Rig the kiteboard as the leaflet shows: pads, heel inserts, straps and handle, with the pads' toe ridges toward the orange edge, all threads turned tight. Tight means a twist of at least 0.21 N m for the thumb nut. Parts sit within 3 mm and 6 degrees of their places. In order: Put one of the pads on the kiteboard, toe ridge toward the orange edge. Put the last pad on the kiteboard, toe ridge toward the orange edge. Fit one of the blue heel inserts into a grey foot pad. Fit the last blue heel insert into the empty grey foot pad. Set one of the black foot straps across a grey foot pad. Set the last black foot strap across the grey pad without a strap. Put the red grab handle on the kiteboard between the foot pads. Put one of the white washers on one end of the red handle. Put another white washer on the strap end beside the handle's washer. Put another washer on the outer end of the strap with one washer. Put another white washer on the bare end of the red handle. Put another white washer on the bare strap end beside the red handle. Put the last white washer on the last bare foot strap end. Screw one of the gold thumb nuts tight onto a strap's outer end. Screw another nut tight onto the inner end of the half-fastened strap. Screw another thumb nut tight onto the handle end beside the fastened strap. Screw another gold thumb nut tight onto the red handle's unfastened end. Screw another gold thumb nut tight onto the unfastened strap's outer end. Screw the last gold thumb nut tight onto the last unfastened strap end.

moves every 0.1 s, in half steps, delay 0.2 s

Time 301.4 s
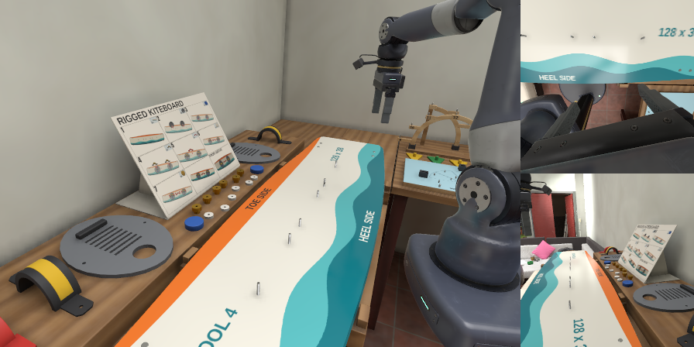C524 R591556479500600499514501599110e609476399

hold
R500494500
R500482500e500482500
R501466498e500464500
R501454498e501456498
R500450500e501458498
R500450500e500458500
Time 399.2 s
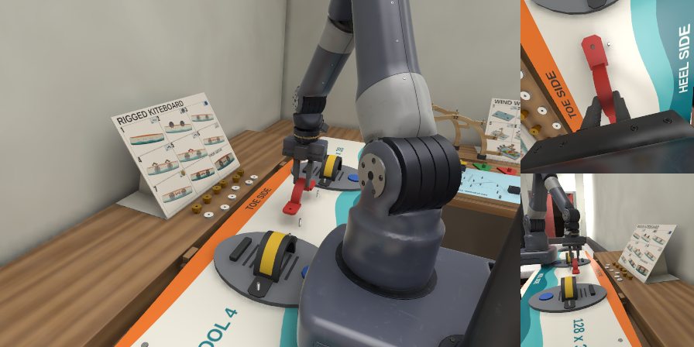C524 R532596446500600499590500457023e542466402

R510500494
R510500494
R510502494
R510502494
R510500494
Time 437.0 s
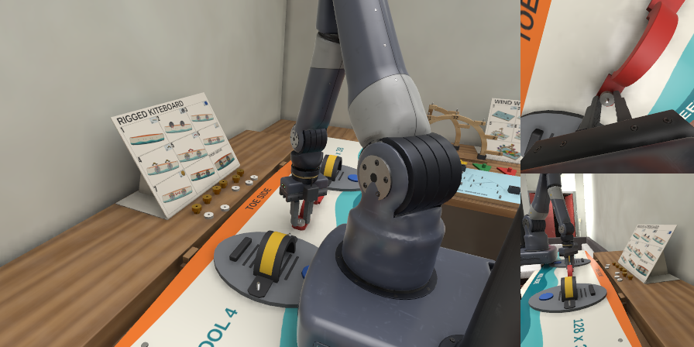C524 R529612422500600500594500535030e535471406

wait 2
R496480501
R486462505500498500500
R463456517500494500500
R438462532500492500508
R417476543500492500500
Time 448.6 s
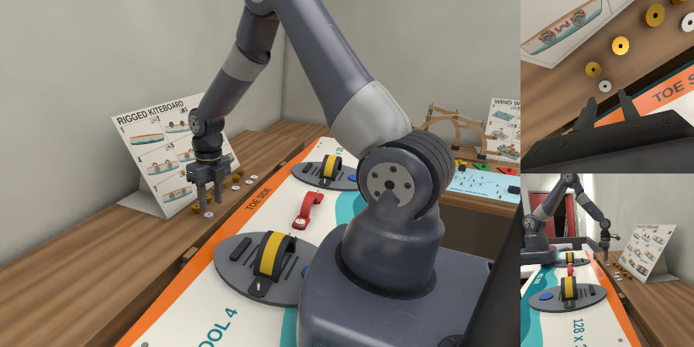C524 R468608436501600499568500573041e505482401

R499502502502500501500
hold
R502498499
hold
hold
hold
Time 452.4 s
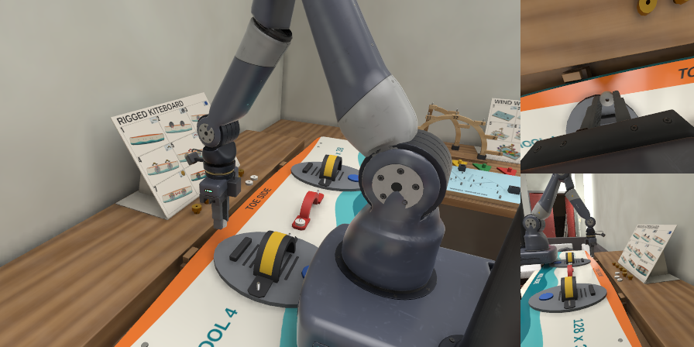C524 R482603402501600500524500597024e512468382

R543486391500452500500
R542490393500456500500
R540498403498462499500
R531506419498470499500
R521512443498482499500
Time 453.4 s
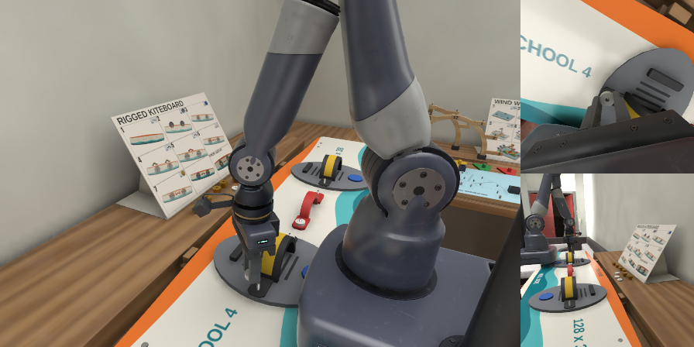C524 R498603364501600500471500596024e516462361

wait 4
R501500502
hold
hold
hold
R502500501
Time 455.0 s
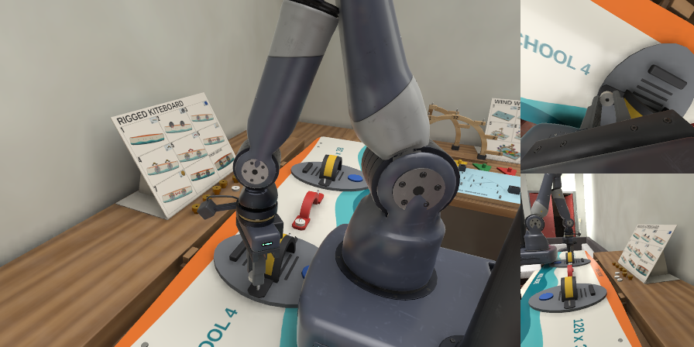C524 R500604364501600500471500596024e514463362

R504510501
R502510501
R500510500
R499510502
R501510502
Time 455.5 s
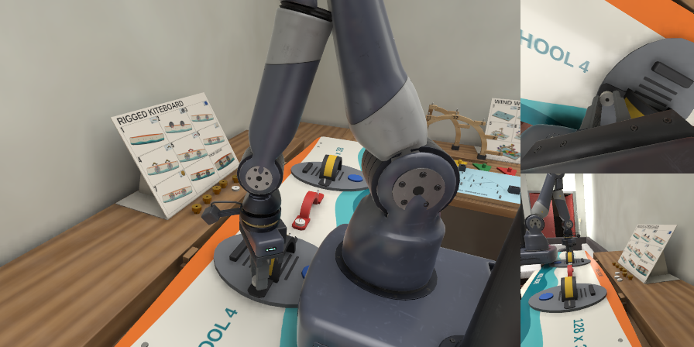C524 R501607364501600500471500596024e511464363

R502510501
R502510501
R502510501
R500508500
hold
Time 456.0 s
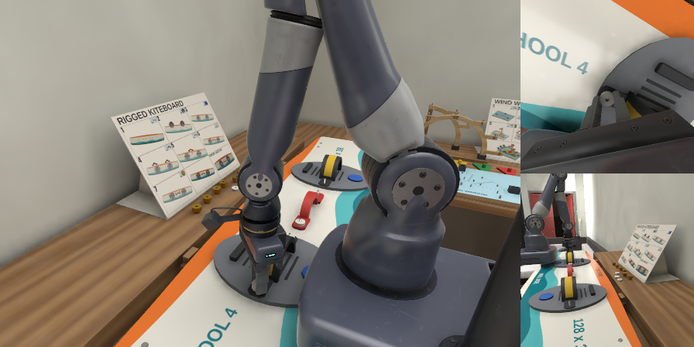C524 R501610364501600500471500596024e506467363

hold
R502500501500500500510
hold
hold
hold
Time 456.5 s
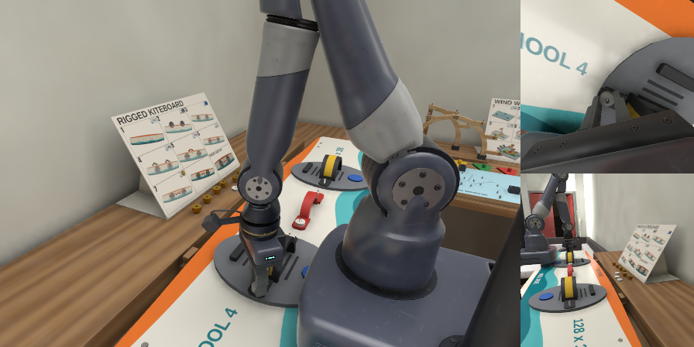C524 R501611364501600500471500596027e505468363

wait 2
R501478502
R498454506500502500500
R488436522499510502500
R475432541500520500508
R462442569500528500500
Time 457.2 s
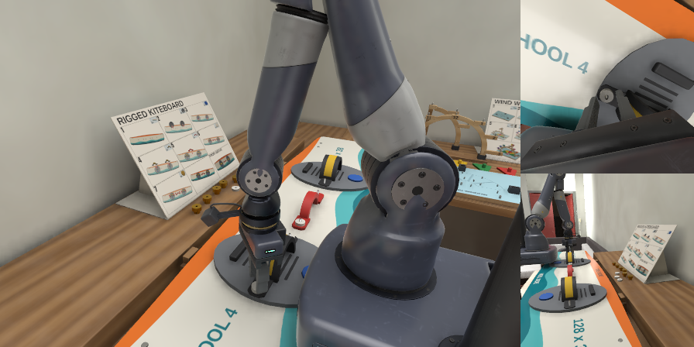C524 R501606365501600500472500596034e512464363

R454460591500534500500
R452478607500536500500
R455490610500538500500
R460500614501540498500
R469506612502540499500
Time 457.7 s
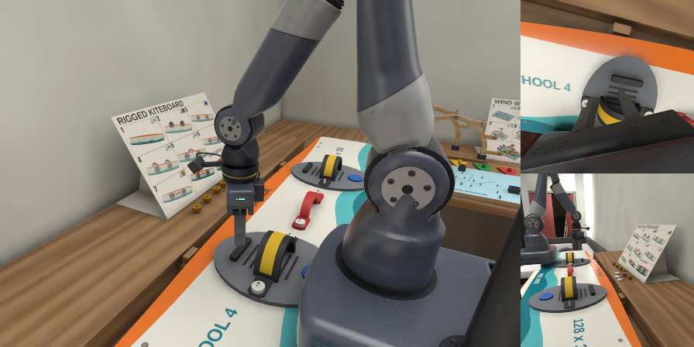C524 R490593384500600500498500600042e525459369

R475512613502540501500
R478514616502540501500
R482516617502542501500
R488520619500542500500
R494522618500542500500
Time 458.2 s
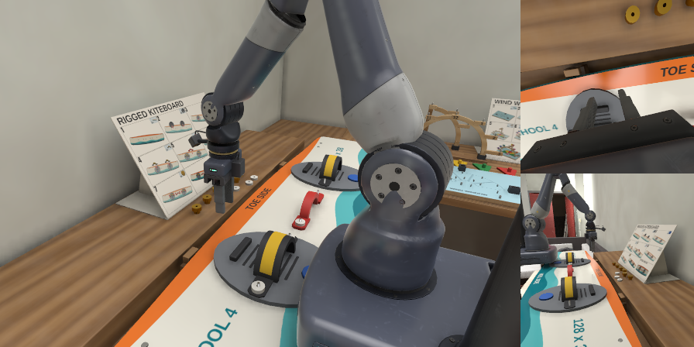C524 R481595414501600499535501594042e518466385

R499522617502540501500
R505524615502538501500
R510524612502538501500
R515526611502536501500
R518526606502532501500
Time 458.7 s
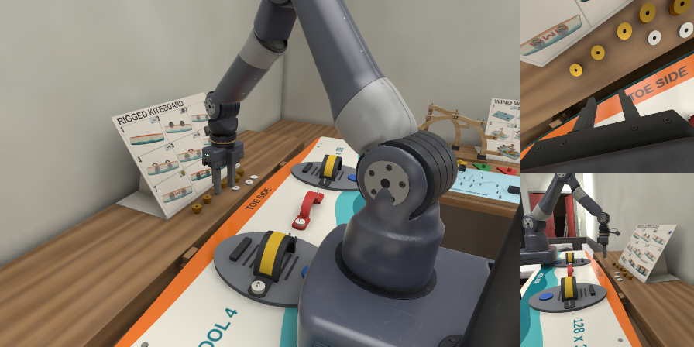C524 R478600446500600499567501574042e514478404

R520524590502526501500
R519518571502520499500
R516514552501514498500
R514512535500508500500
R510508519
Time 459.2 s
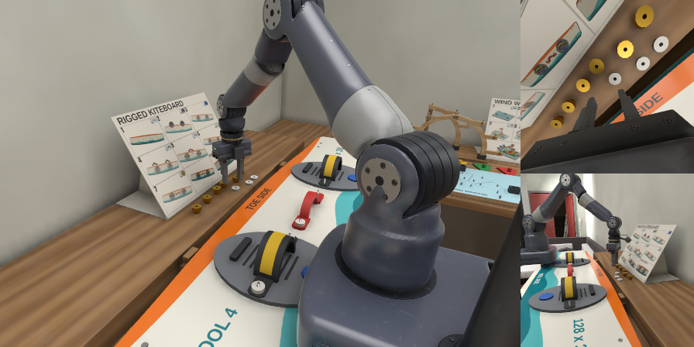C524 R482607473500600499585500553042e515491419

R504504507
hold
hold
hold
hold
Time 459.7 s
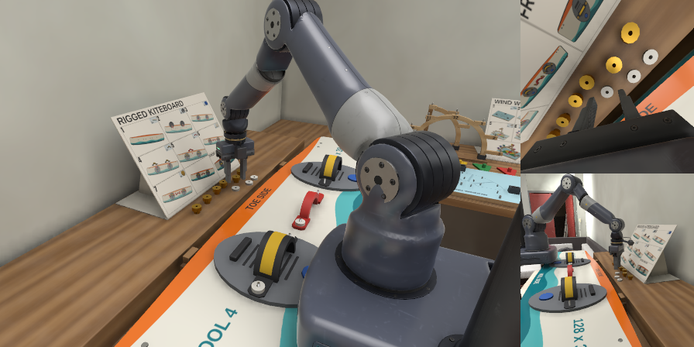C524 R484609478500600499587500550042e515495423

hold
R501498496
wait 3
R501510498
R500522500
R500526500
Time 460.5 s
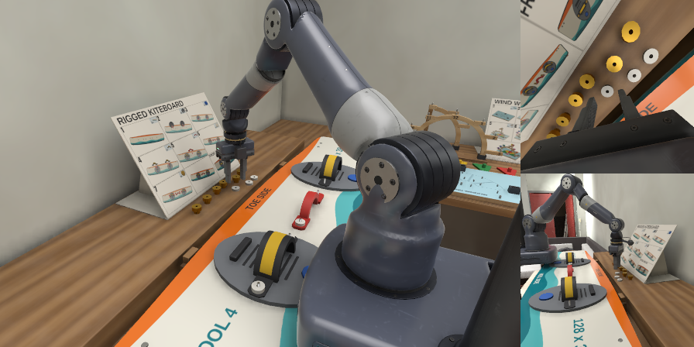C524 R484610477500600499587500550042e515495423

R502526499
R502522499
R502518499
hold
R501502498
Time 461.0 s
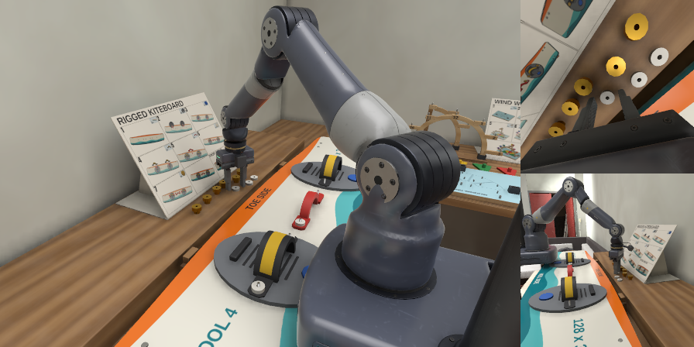C524 R484617478501600499587500550042e514500425

R501498498500500500460
hold
hold
hold
hold
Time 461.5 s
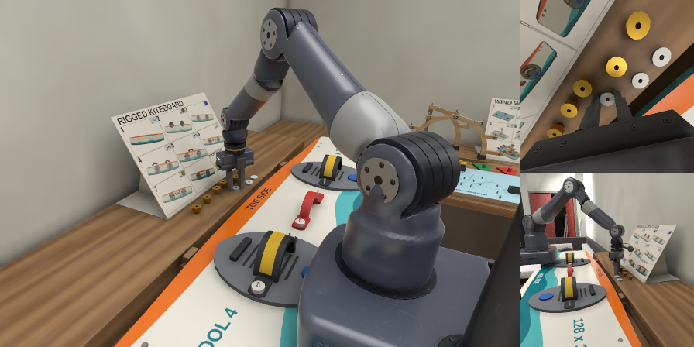C524 R484617478501600499587500550025e514500425

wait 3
R511482497500502500500
R526464494500506500500
R557458488502512501500
R587464481500516500500
R607470476500522500500
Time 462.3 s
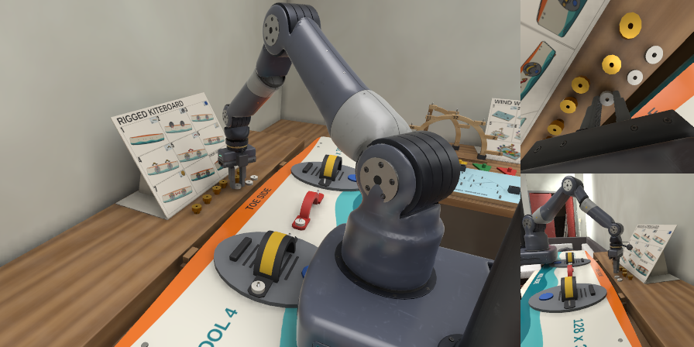C524 R488612477500600499588500547024e518494423

R616476474500526500500
R620480475498528499500
R620484475498528499500
R618488475501526498500
R614490476501524498500
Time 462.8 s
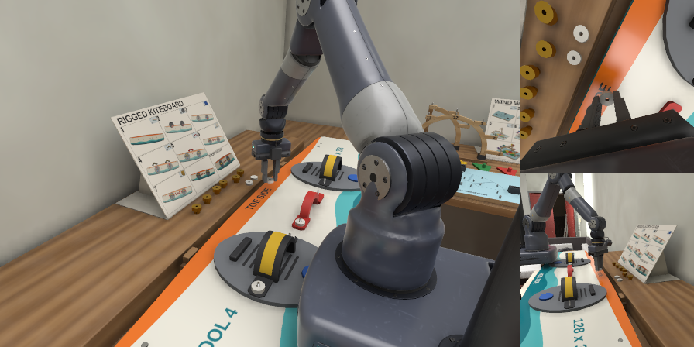C524 R514606472500600499596501528024e532483420

R599494478499520498500
R583496482498516499500
R561500487500510500500
R542502490501506498500
R524504494
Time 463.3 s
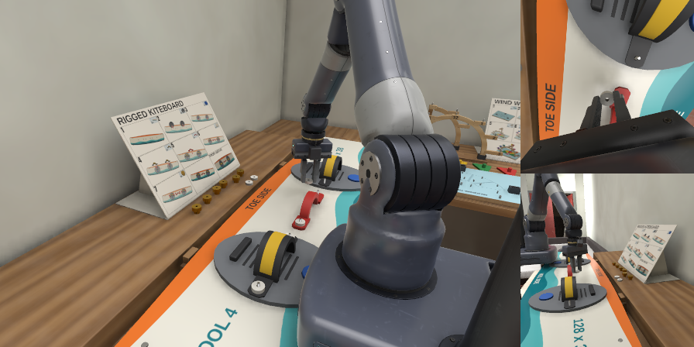C524 R542604467500600499600500508024e547477417

R511504497
hold
hold
hold
hold
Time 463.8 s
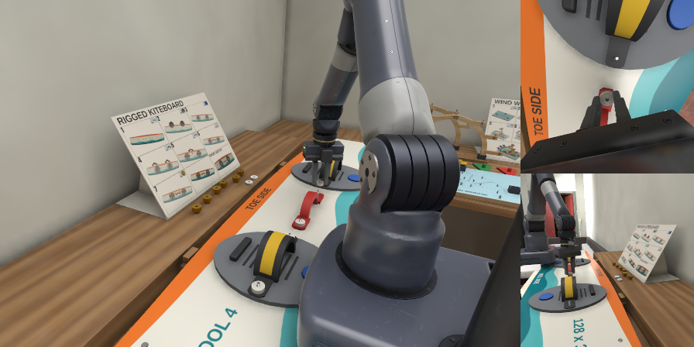C524 R549605465501600499600500505024e551477417

hold
R498500499
hold
R500500500
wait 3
R498500493
R497502489
R497502489
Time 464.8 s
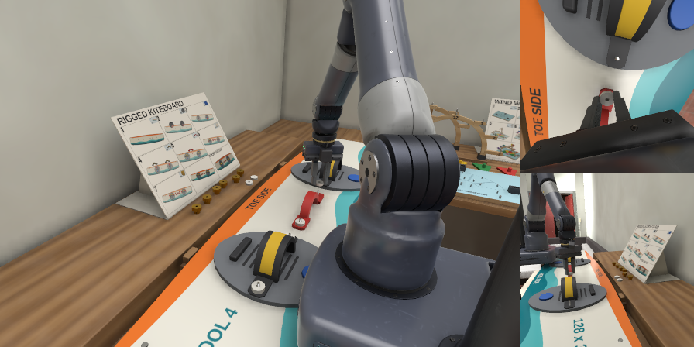C524 R548605466501600499600500505024e550477418

R498502491
R498504491
R498506491
R498508491
R500508494
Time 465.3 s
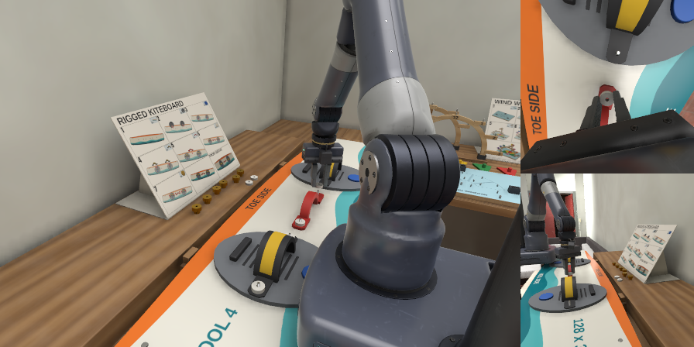C524 R548606463501600499600500505024e550477417

R499510498
R500510500
R500510500
R501510498
R501510498
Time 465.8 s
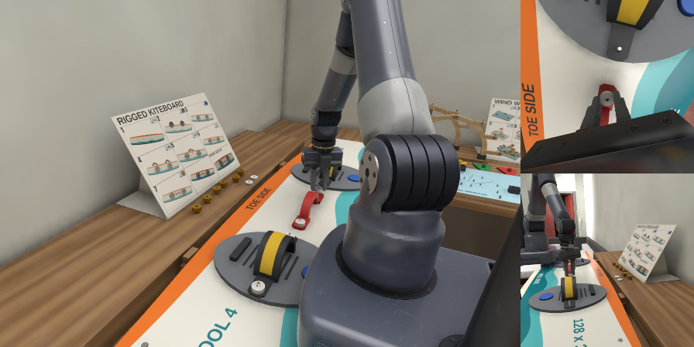C524 R547609462501600499600500505024e550478418

R501510498
R500510500
R500510500
hold
hold
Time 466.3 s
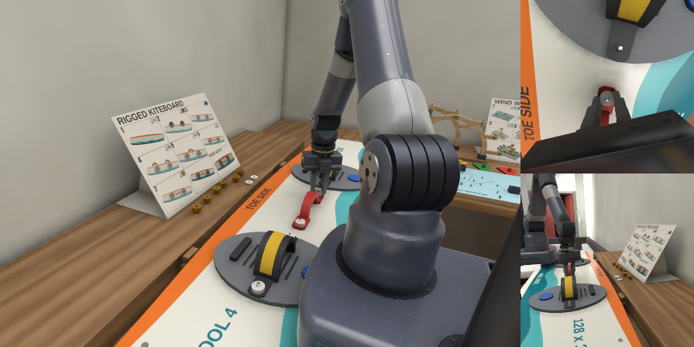C524 R548612462501600499600500505024e550480420

hold
R501500498500500500510
R501500498500500500509
hold
hold
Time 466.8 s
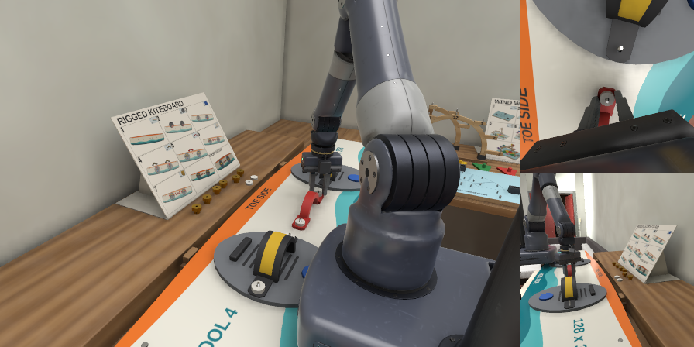C524 R548613462501600499600500505034e550480421

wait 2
R494480500
R484460506500496500500
R460456521502490501500
R433462534500486500508
R414476544500484500500
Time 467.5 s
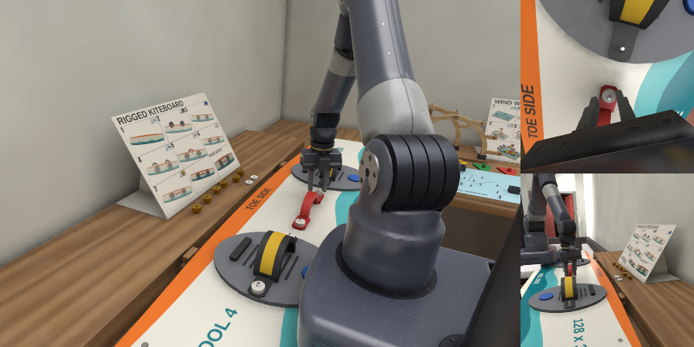C524 R546608463501600499600500506033e549478418

R400490551499480502500
R396500552499478502500
R400506551500478500500
R398510552502478501500
R407514546501480502500
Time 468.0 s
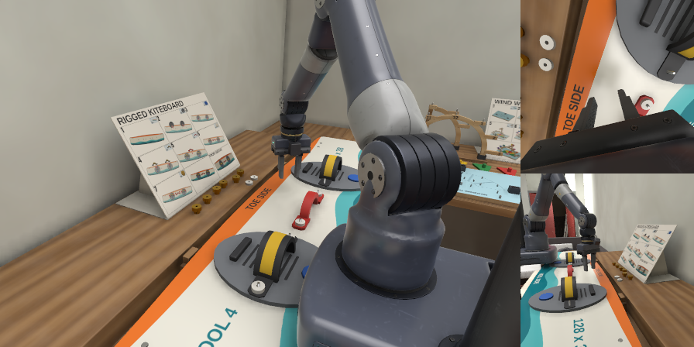C524 R523603474500600499597500523041e537482420

R419514541501484502500
R436514533500488500500
R453512523
R467512516502496501500
R483508508
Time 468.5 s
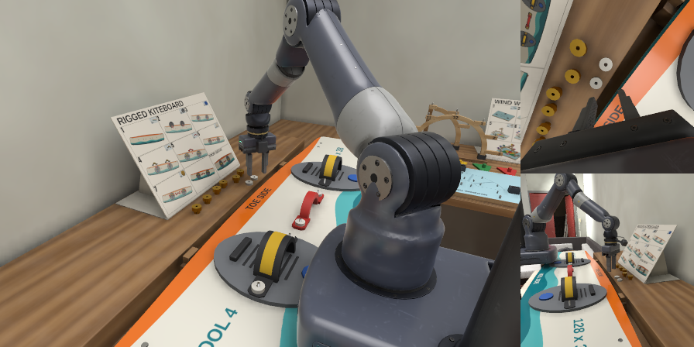C524 R499607486501600499592500539041e524494426

R495504503
hold
hold
hold
hold
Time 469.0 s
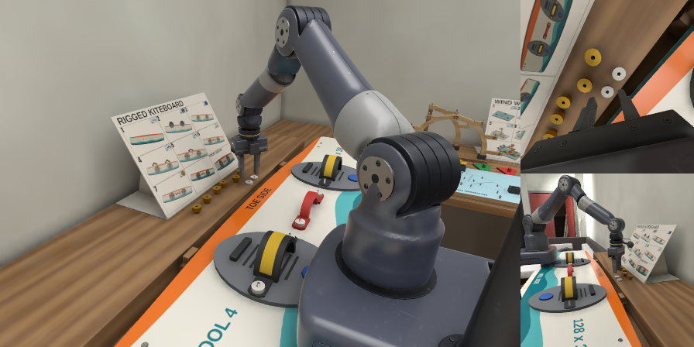C524 R494609489501600500591500541041e521498428

hold
hold
R503498497
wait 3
R500510500
R500522500
R500526500
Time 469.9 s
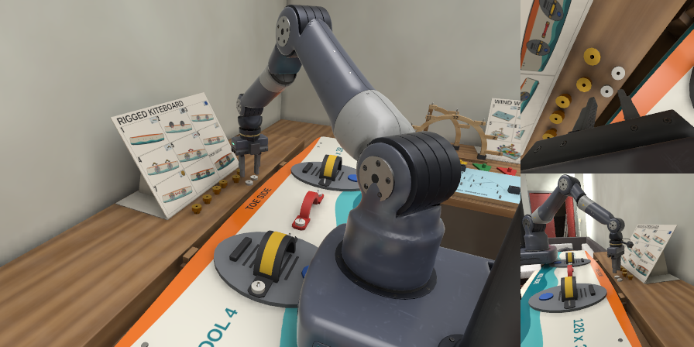C524 R495609489500600500591500540041e521499428

R500524500
R501522498
R501518498
hold
hold
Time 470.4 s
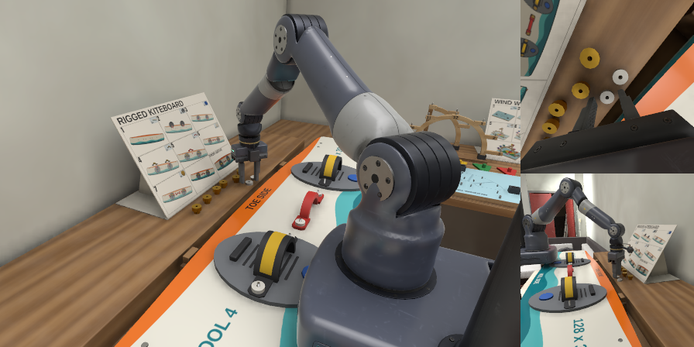C524 R495616489500600500591500540041e521502430

R502498499499500502460
hold
R501500498500500500500
hold
hold
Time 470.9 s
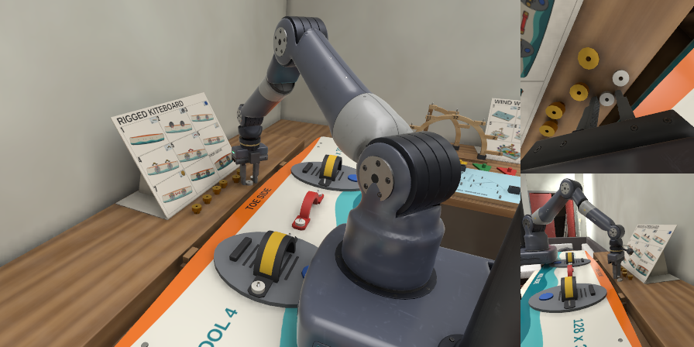C524 R495617489500600499591500541026e521503430

hold
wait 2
R511482499500502500500
R526464496500504500500
R555458494500510500500
R585460491500516500500
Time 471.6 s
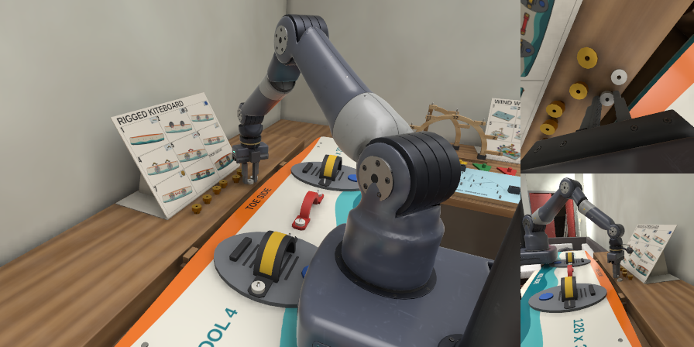C524 R496615489500600499592500540025e521502430

R604468490500522500500
R612472490500524500500
R619476487500526500500
R619480487500526500500
R615484488501526498500
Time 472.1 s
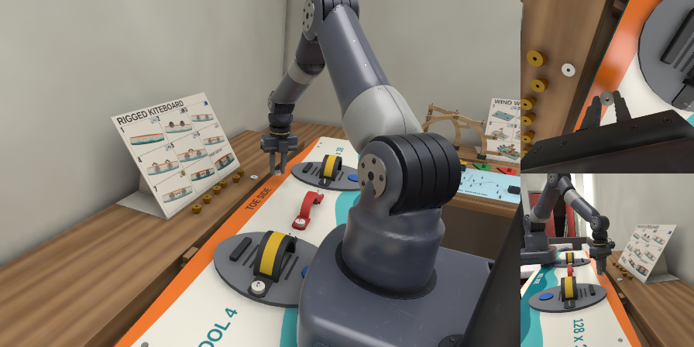C524 R521606487499600500597501523025e534491427

R608488489499524498500
R596492490498520499500
R581494492500514500500
R560498493501508498500
R541502494501506498500
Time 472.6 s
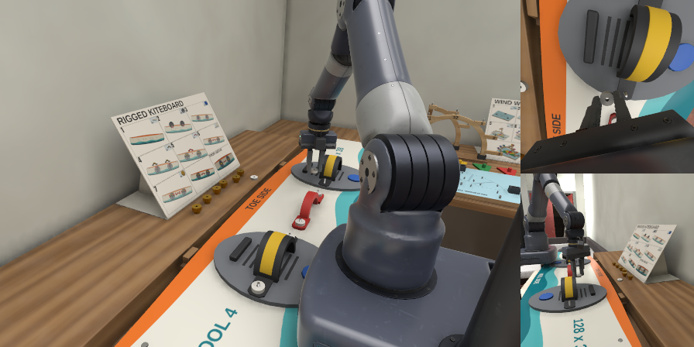C524 R550603485499600499600501501025e551485425

R521504497
R509504498
hold
hold
hold
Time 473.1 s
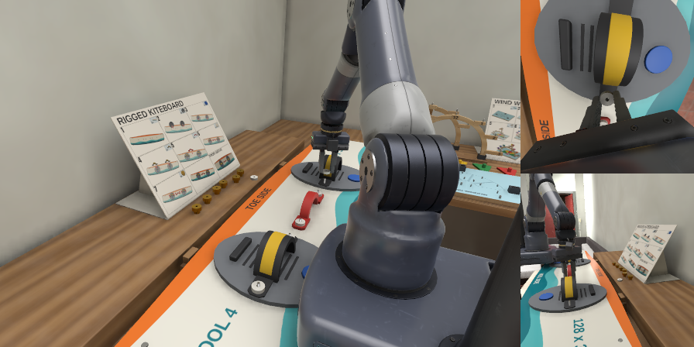C524 R558604484500600499600500497025e556485425

hold
hold
hold
R499498498
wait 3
R499500498
R498502493
R497502489
R497502489
R497504489
R496506491
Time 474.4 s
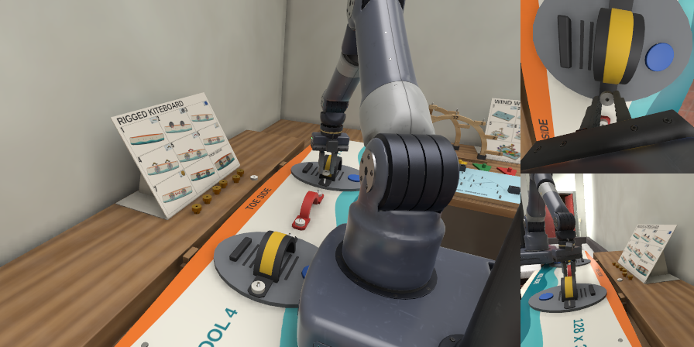C524 R557604483500600499600500497025e555484425

R496506493
R498508493
R499510496
R501510498
R501510498
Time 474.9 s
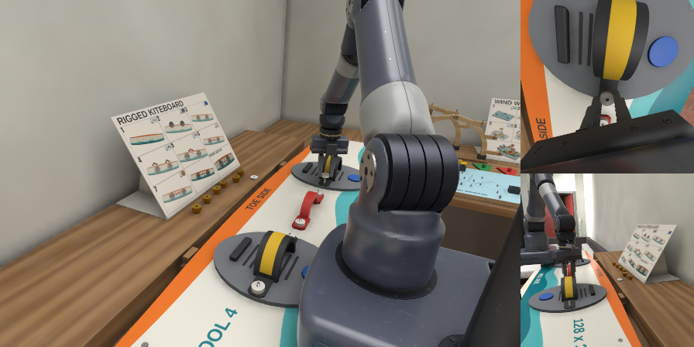C524 R556606481500600499600500497025e555484425

R501510498
R499510498
R498510499
R500510500
R501510498
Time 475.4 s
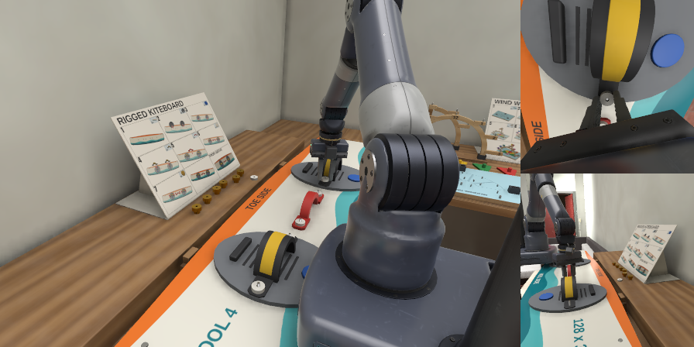C524 R556609481500600499600500497025e555486426

R501506498
hold
R500500500
hold
hold
R501500498500500500510
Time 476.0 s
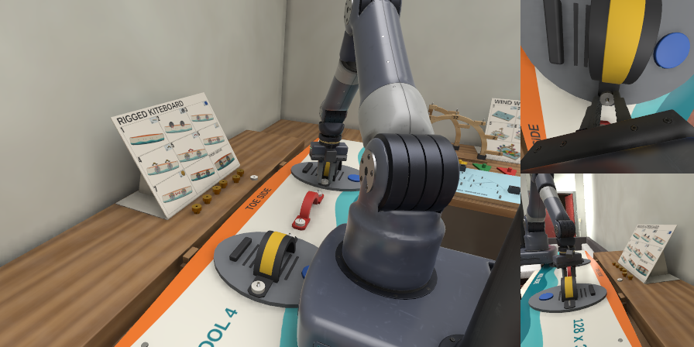C524 R556611481500600499600500497025e555487427

R501500498500500500509
hold
hold
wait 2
R494478500
R483460504
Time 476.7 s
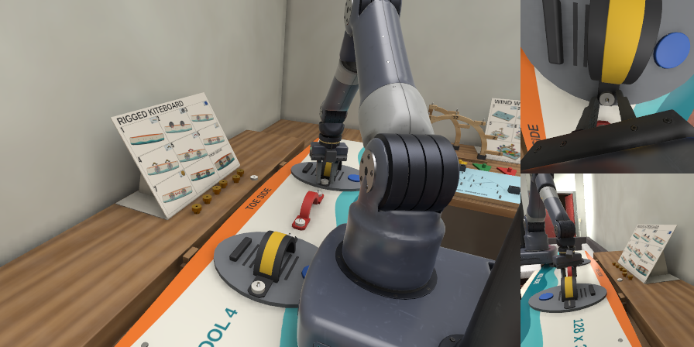C524 R556611481500600499600500497034e555487427

R455456513
R426464522500502500508
R403480531500504500500
R394494535500504500500
R390504534500504500500
